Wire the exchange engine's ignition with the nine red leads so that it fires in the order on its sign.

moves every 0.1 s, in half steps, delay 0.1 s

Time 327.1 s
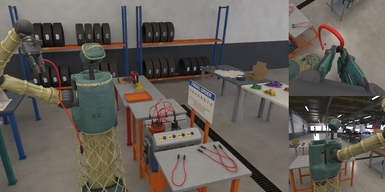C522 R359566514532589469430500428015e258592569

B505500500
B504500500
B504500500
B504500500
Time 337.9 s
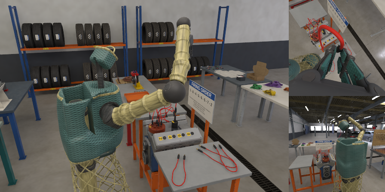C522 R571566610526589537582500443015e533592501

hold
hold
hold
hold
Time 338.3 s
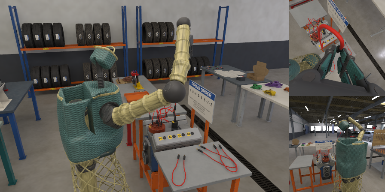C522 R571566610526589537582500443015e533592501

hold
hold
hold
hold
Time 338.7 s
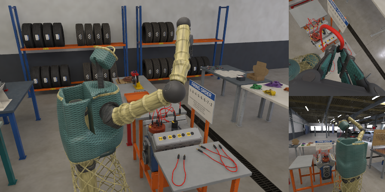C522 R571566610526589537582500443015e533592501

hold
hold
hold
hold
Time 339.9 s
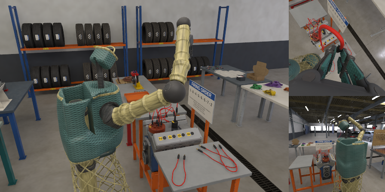C522 R571566610526589537582500443015e533592501

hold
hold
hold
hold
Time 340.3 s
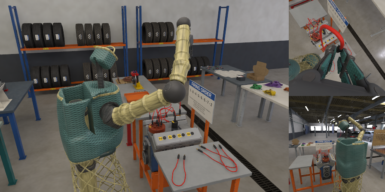C522 R571566610526589537582500443015e533592501

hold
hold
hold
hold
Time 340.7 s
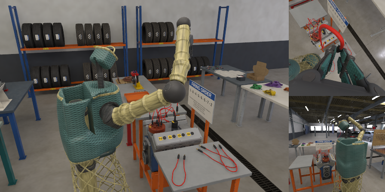C522 R571566610526589537582500443015e533592501

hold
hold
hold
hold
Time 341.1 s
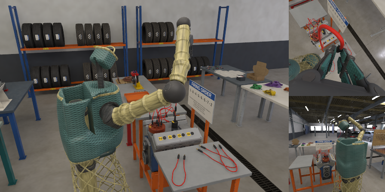C522 R571566610526589537582500443015e533592501

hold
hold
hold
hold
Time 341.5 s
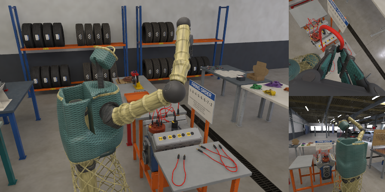C522 R571566610526589537582500443015e533592501

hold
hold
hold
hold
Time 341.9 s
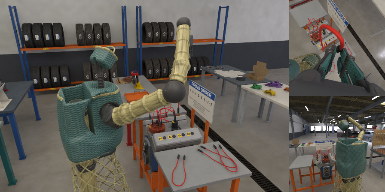C522 R571566610526589537582500443015e533592501

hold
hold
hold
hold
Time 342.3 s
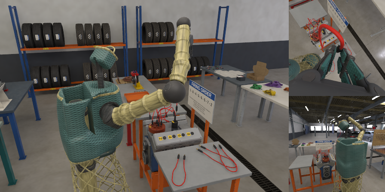C522 R571566610526589537582500443015e533592501

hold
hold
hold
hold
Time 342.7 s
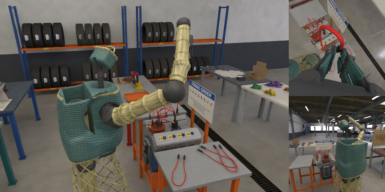C522 R571566610526589537582500443015e533592501

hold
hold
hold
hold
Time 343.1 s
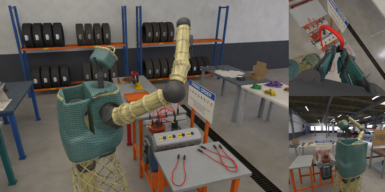C522 R571566610526589537582500443015e533592501

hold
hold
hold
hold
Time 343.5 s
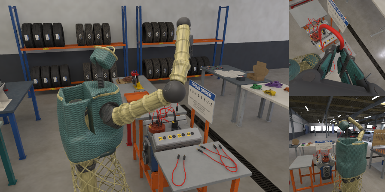C522 R571566610526589537582500443015e533592501

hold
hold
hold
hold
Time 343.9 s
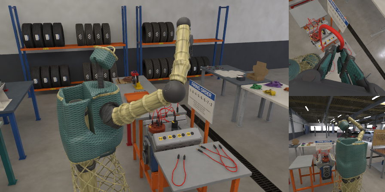C522 R571566610526589537582500443015e533592501

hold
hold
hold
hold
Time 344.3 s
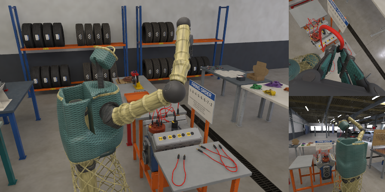C522 R571566610526589537582500443015e533592501

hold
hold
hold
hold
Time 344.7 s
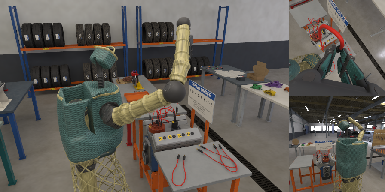C522 R571566610526589537582500443015e533592501

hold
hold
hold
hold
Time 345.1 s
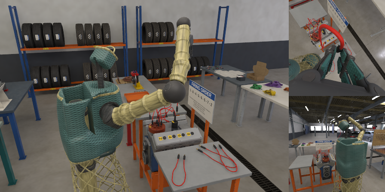C522 R571566610526589537582500443015e533592501

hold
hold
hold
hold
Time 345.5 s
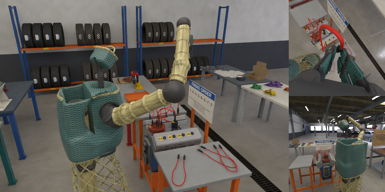C522 R571566610526589537582500443015e533592501

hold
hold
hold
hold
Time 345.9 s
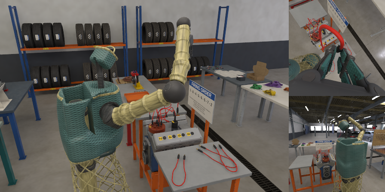C522 R571566610526589537582500443015e533592501

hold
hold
R499500501
R496508501501502501500
R492520500500506503500
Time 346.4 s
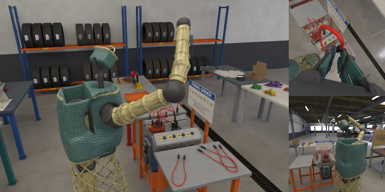C522 R571566610526589537582500443015e533592501

R484542498501512504500
R477564500503516509500
R470582498503520511500e501536466
R467594498503524514500e501540466
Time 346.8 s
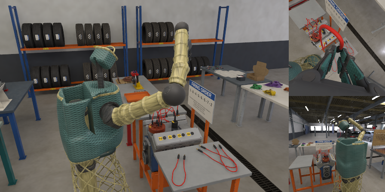C522 R568575610526590536577503436015e532595497

R466604499504526516500e498542463
R465606498504526516500e496540465
R465604498503526514500e496538467
R465604498503526514500e496538470
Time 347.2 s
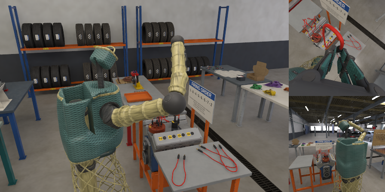C522 R561597610523592533563512423015e532604489

R465604498503528514500e496536473
R463606499501528513500e498536475
R463606499501528513500e498534477
R465604498501528513500e497532480
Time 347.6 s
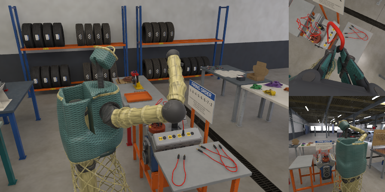C522 R554620609521593530544518412015e531612483

R467602498501526513500e499532482
R473604498501526513500e502534484
R487604498501528513500e504536487
R504600499501528513500
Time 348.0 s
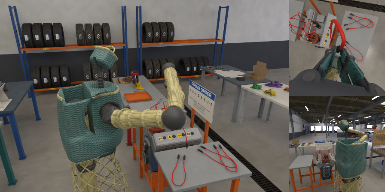C522 R547644609518595526523522405015e531619479

R523600498500528511500
R534602498501528510500
R540600498500528508500
R542598498500528508500e514534500
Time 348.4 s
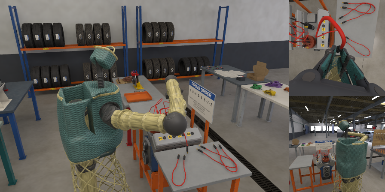C522 R552669608514596523497523403015e533627477

R545598498500528508500e517536506
R547598496500530508500e515532504
R547600496500530508500e515526507
R545598498498528507500e520524514
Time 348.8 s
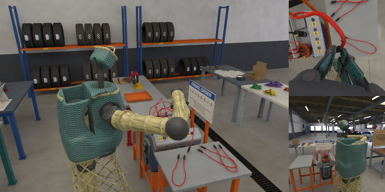C522 R562690607511597519474522406015e537634479

R544598499498528507500e521524516
R545600501498530507500e524522519
R544594505498530507500e528520526
R542586512498528507500
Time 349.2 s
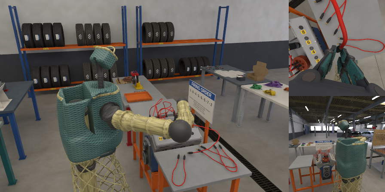C522 R570710607509598516456518412015e541638482

R538570533499528504500
R533554557497530506500
R528532581497530506500
R523516598497530506500e561484606
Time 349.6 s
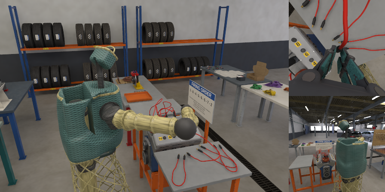C522 R578726613506599513437514424015e550639493

R518506608497530506500e558482614
R517506612497530506500e553486621
R519504615499528504500e546488622
R519504612499528504500e539494621
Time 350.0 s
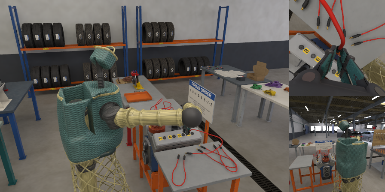C522 R584729638503600508419508442015e565635525

R518504611497530506500e533498621
R515506608497530506500e526500616
R513514599497526503500e520504606
R511522584499520501500e514512589
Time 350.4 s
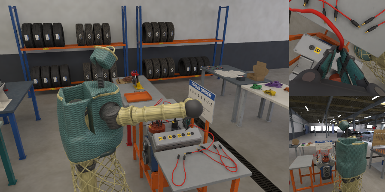C522 R588730658500600505409503458015e570634544

R505536562499516501500e512524569
R499544545501512501500
R497554531501508501500
R495556524500506500500
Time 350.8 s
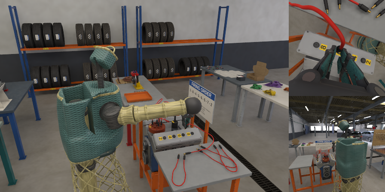C522 R589738673499600504404500470015e572639560

R494552520500504500500e505530528
R494542517500504500500e504526521
R497526508e503518517
R499514504e501508510
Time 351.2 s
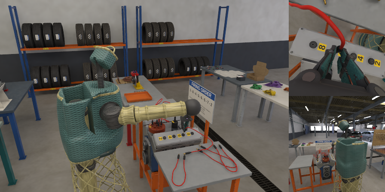C522 R588750678498600504403499474015e573645568

R499506501e500502503
R499502501e500500503
R499500501499502499500e500500503
hold
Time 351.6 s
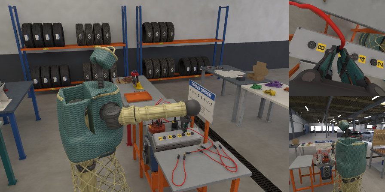C522 R588751678499600504403500475015e573645568

hold
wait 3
R501500499
hold
hold
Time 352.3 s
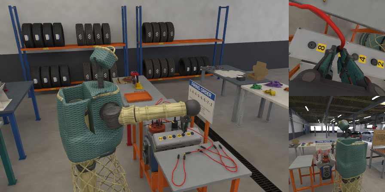C522 R588751678499600504403500475015e573646568

hold
R500508508
R501518516
R501524518
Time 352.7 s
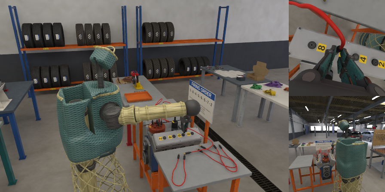C522 R589753680499600503403500475015e573647570

R501524518
R500516511
R500508503
R501504499e501512496
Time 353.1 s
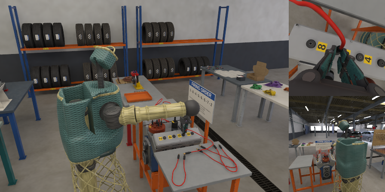C522 R589757682499600503403500475015e574648574

R501506499e501512496
R500506500
R500506503
R497510506
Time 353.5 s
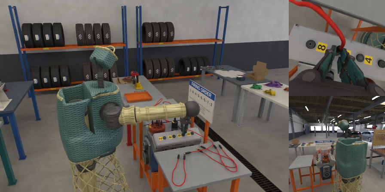C522 R589757682499600503403500475015e574650573

R497512508
hold
hold
hold
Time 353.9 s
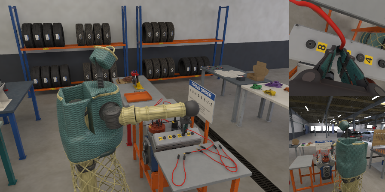C522 R589758682499600502403500475015e574650574

R499512504
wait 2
R498516507
R497520508
R497520508
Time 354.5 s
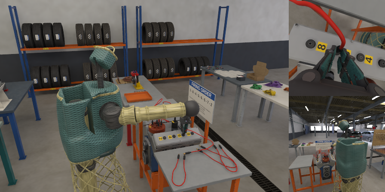C522 R589758682499600502403500475015e574650575

hold
hold
R500512500
R503494492
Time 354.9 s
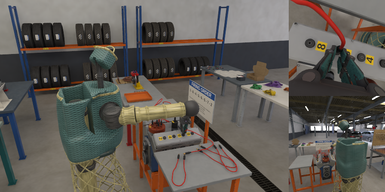C522 R588759683499600503403500475015e574651575

R503490492
hold
R503492494496500499500
R506494494
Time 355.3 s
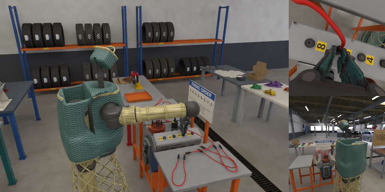C522 R589759683499600505403500475015e574650574

R504496493
hold
R502498493
hold
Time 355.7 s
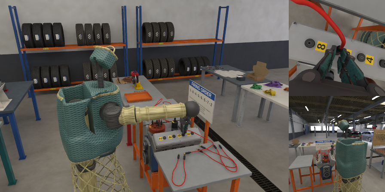C522 R589759683498600505403499475015e574650573

R500498494
R499498496
R500496497
hold
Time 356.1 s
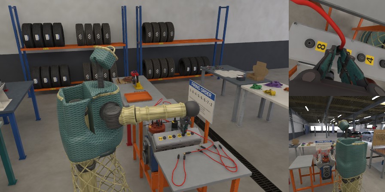C522 R589759683499600505403500475015e574650574

R501500499
R500504497
R501506499
R500508500
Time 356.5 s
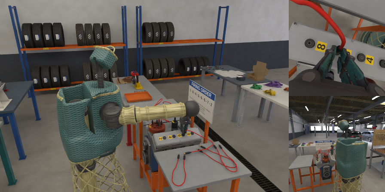C522 R589759683499600504403500475015e574650574

R500510500
hold
hold
R498518507e500514506
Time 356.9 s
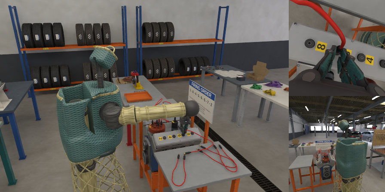C522 R589759683499600503403500475015e574650575

R497526511e501524513
R496530515e500518514
R496532515
R497536517501498504500
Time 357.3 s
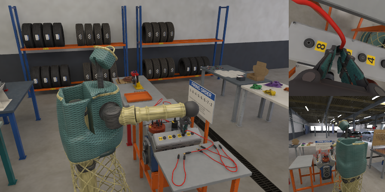C522 R588760684500600501403500475015e573651578

R500538517504496507500
R497536514508498503500
R496532513511500497500
R493532513509502494500
